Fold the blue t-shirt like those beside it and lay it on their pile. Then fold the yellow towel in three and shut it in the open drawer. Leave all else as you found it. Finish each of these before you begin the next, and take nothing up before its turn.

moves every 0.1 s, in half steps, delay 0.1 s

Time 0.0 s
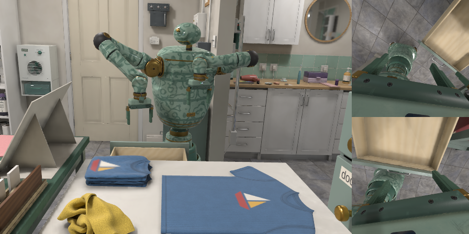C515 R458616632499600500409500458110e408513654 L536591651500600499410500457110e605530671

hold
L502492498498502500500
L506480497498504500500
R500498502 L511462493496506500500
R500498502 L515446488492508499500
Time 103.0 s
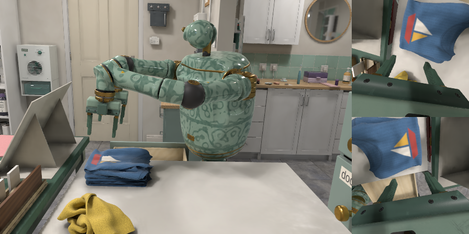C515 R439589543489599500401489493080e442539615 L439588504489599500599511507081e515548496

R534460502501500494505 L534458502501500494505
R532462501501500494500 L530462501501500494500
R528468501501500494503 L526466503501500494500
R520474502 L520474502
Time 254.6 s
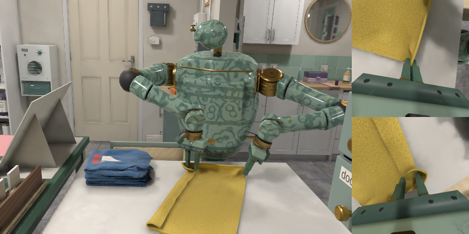C515 R522632531502600504415500553027e458546549 L573631523467594511518495598003e662567527

R500498500500502500500
R498496498502514498500
R496496496502528498500
R495496493500536500500
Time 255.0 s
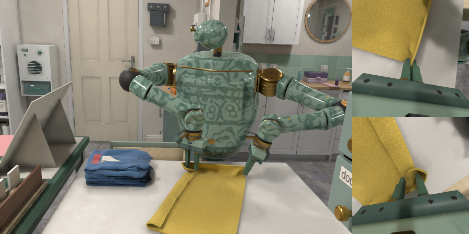C515 R522631530503600504421500561027e458545549 L573631523467594511518495598003e662567527

R497494492500532500504
R495488487500506500500
R494484483500480500500
R492480483498464500500
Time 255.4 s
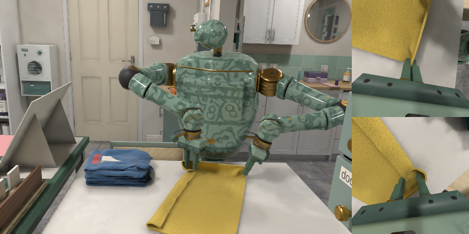C515 R521630528503600504427500568031e458544549 L573631523467594511518495598003e662567527

R494480483498462500504
R494478481498462500500
R494478481498464500503
R496476483498462500500
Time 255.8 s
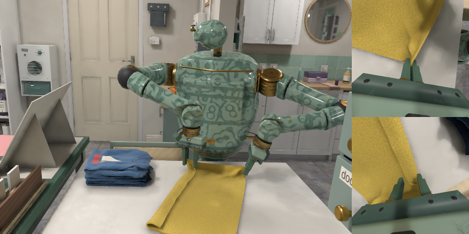C515 R519626524503600503411501546038e457543550 L573631523467594511518495598003e662567528

R495476485498462500500
R497476490498462500500
R499478492498464500503
R503478494498464502500
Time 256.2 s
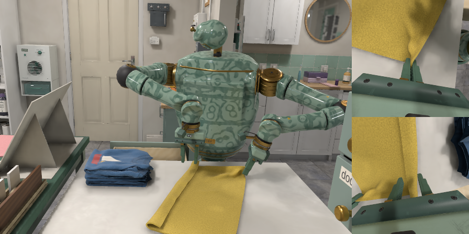C515 R518621521503600502402502520041e456542550 L573631523467594511518495598003e662567528

R504478496500464502500
R506476501500462502500
R504476500498462502500
R504478500498462502500
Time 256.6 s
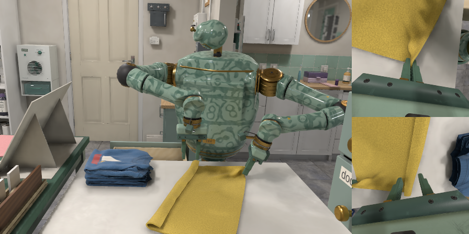C515 R519616520501600501400502493041e456541550 L573631523467594511518495598003e662567527

R506478501500464502504
R506478501500464502500
R504476500498462502500
R504478500498462502500
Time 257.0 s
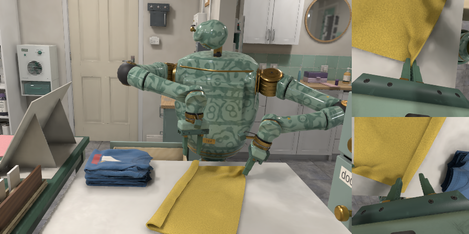C515 R520611520500600500406500466045e456540550 L573631523467594511518495598003e662567527

R504484502500464502500
R504486502500464502500e498510500
R504488504498462502500e498510500
R501492506498462502500
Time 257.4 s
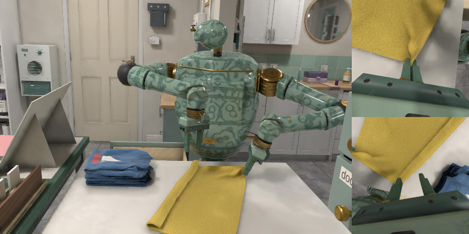C515 R521608521500600499421499439045e456541550 L573631523467594511518495598003e662567527

R501498508498462502500
R499500510500464502500
R499498510500464502500
R499498510498464502500
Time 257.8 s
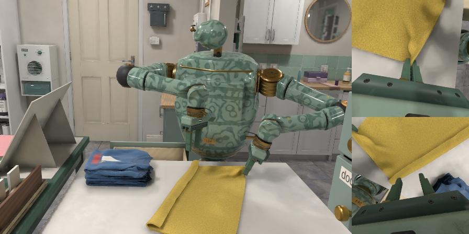C515 R521607522499600497437498422045e455542550 L573631523467594511518495598003e662567527

R501500508498464502500
R501500508500466500500
R501500508500470500500
R499500506500478502500
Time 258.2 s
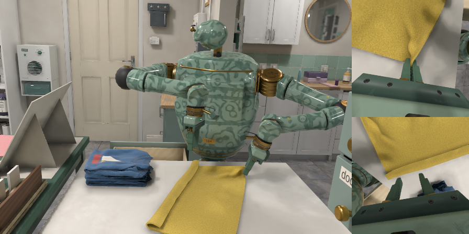C515 R521607524500600496459496409045e454544551 L573631523467594511518495598003e662567527

R500500504498486502500
R500500502500492500500
hold
R500498502500500500500
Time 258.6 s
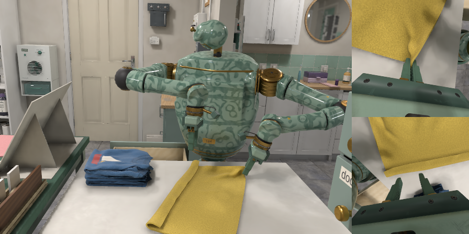C515 R521608524500600496468496405045e454545551 L573631523467594511518495598003e662567527

hold
hold
R500504504500500500505
R499510506500500500513
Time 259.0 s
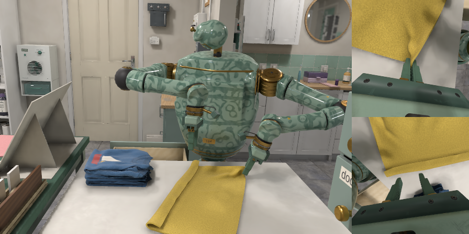C515 R521607524500600495468495405045e454545551 L573631523467594511518495598003e662567527

R501518510
R501524514500500502511
R500528516502500504500
R500530520502500504511
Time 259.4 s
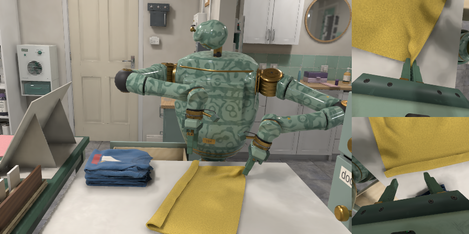C515 R521612527499600496468495405069e454547551 L573631523467594511518495598003e662567527

R500532520e500526500
R500534520500500502512 Le498492496
R500534518500500502500 L500498500
R500534518500500502506
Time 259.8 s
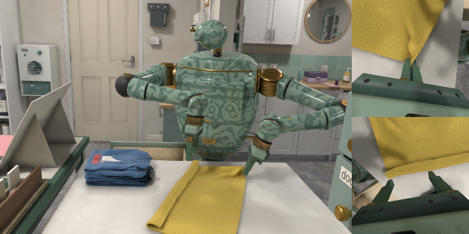C515 R521619531497600496468495405092e454552551 L573631523467594511518495598003e662566527

R502536518502500502500
R507534515500500502507
R509534511500500500500
R511536509500500500505
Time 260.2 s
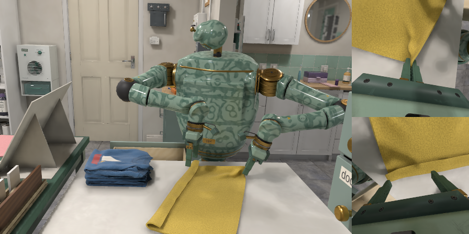C515 R522626534495600496468495405105e455556551 L573631523467594511518495598003e662566527

R509536507
R508536505
R501532494
R492526483
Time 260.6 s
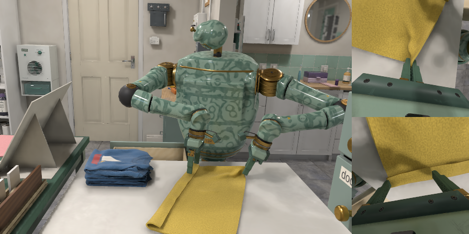C515 R523634535495600497468495405110e457562551 L573631523467594511518495598003e662566527

R485514474
R479506468
R476506463
R476506463
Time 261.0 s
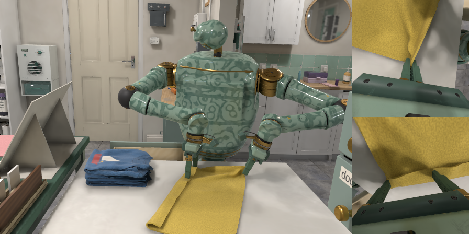C515 R521636530496600498468497405110e456564552 L573631523467594511518495598003e662566527

R476506463
R476504463
R476504461496500502500
R476504463
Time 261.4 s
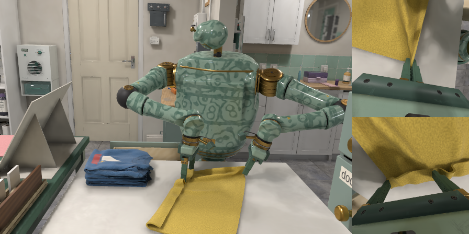C515 R517636523496600498468497405110e455564552 L573631523467594511518495598003e662566527

R474504463
R474502463
R475502465
R479502472
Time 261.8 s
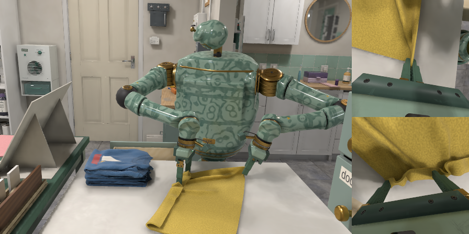C515 R512636516496600498467497406110e454564553 L573631523467594511518495598003e662566527

R482502478
R488502485
R491502491
hold
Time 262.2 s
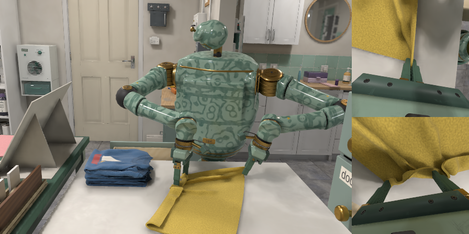C515 R510636512496600498467497406110e454564553 L573631523467594511518495598003e662566527

hold
hold
R496502502494498503500
R500500504490498503500
R501496508485496505500
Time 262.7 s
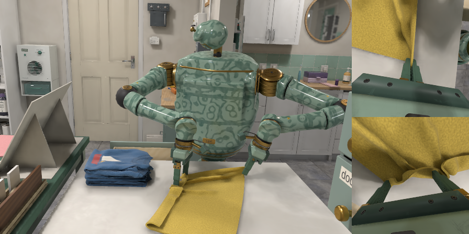C515 R510636512496600496467495406110e454564553 L573631523467594511518495598003e662566527

R505494515483496504500
R508496521483498504500
R511498525488498503500
R515500530
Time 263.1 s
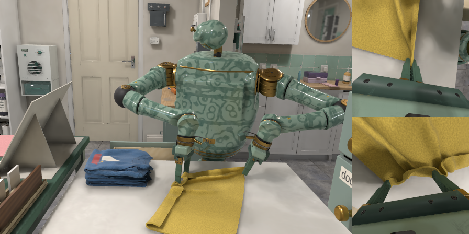C515 R511634514495599487468486406109e452564554 L573631523467594511518495598003e662566527

R517504532e502508500
R517504532e504510500
R517504534
R515506534
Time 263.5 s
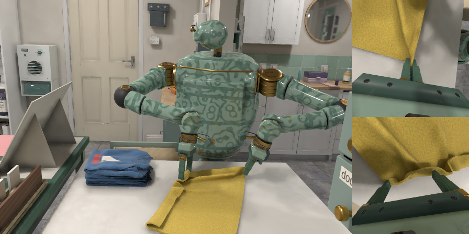C515 R515634520494599484469484406109e452564554 L573631523467594511518495598003e662566527

R514506536
R514504536
R514504536
R513504533
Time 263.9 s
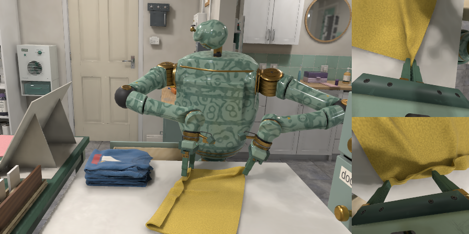C515 R518634527494599485469484406109e453564554 L573631523467594511518495598003e662566527

R513500531
R508488523
R505476511
R508472499502500500500
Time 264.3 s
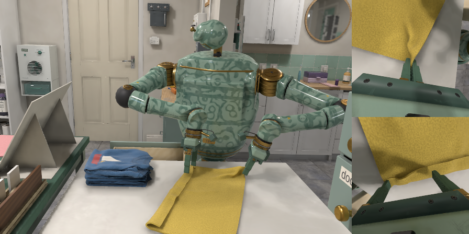C515 R520633533494599485469484406110e454563553 L573631523467594511518495598003e662566527

R515472491506500499500
R520476486508500497500
R520478486510500497500
R522478484510500497500
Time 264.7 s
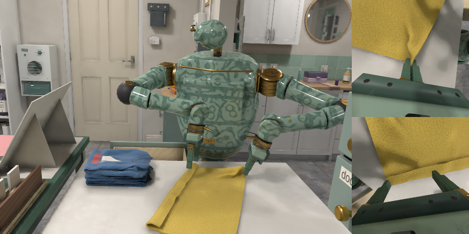C515 R523628531495599488469487406110e456559551 L573631523467594511518495598003e662566527

R522478486510500497500
R519482488510500497500
R517484488508500497500
R513488491
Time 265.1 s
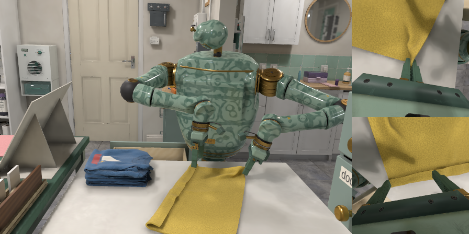C515 R527623528497600496469495405110e460556548 L573631523467594511518495598003e662566527

R509492495504500498500
R504494498
hold
hold
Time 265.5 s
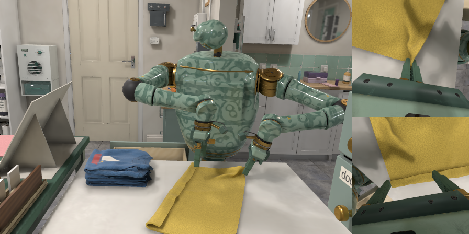C515 R529621527499600500469499405110e462555547 L573631523467594511518495598003e662566527

R500500500
hold
R502504500
R502508500
R504514500
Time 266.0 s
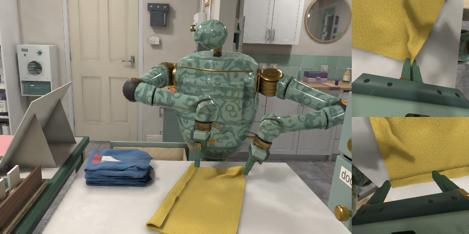C515 R529622527499600500469499405110e462556547 L573631523467594511518495598003e662566527

R506520499500502498500
R506524499
R506528499
R508528499
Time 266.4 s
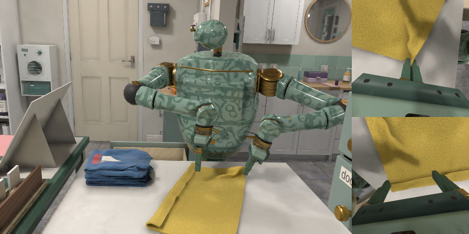C515 R530626526499600500468500405110e463559547 L573631523467594511518495598003e662566527

R508528499
R506528499500500498500
R502528500
R496528504
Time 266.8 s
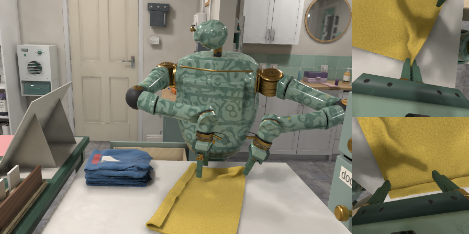C515 R532633526500600500468500405110e465563548 L573631523467594511518495598003e662566527

R489524505
R481516506
R475506509
R471502511e470508515
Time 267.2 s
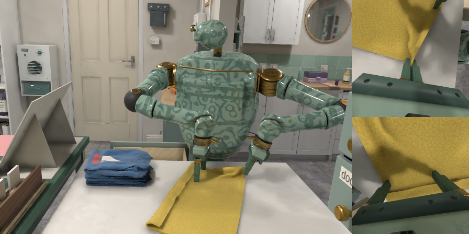C515 R529637527500600500468500405110e463567549 L573631523467594511518495598003e662566527

R469502511
R469502511
R469502511
R469502511
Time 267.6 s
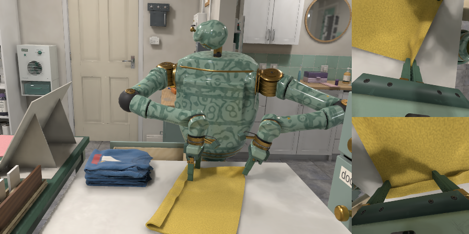C515 R523637529501600500467500405110e457567552 L573631523467594511518495598003e662566527

R467502511
R469502511
R469502511
R469502511
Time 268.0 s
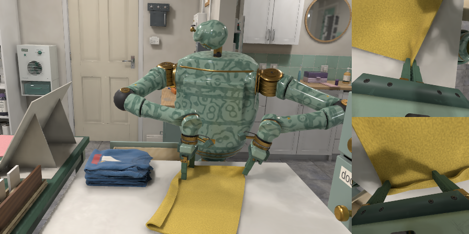C515 R517637531501600500467500405110e451567555 L573631523467594511518495598003e662566527

R469502511
R471502511
R473502509
R479502508
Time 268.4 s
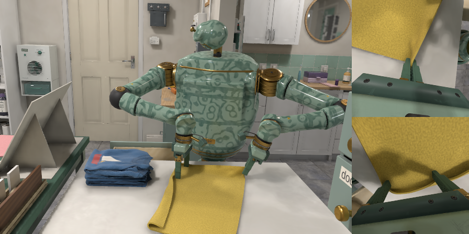C515 R512637533501600500467500405110e446567559 L573631523467594511518495598003e662566527

R483502506
hold
hold
hold
